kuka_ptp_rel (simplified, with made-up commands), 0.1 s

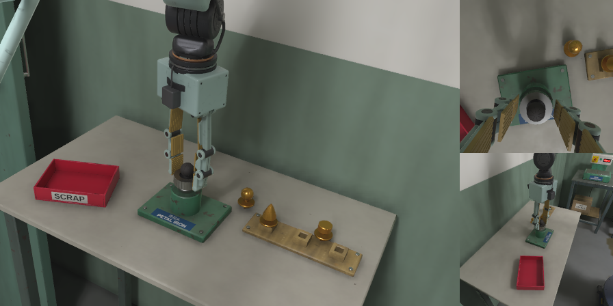R joints -12 45 96 0 39 -151, 836 164 117, 0 0 -100, -30 -95 0, 65. Torso joints 162. Camera 74 -277 713, 77 35 -53, 46 -88 8

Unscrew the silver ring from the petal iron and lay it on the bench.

PTP_REL {A1 0.00, A2 0.02, A3 -0.04, A4 0.01, A5 0.04, A6 8.71}
